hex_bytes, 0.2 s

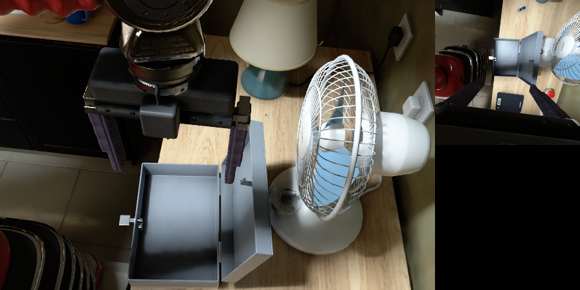R -35 419 248, 0 100 0, 100 0 -10, 128. Camera 1544, 4 83 55, 100 -4 0

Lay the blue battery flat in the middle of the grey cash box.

800800800800800800080
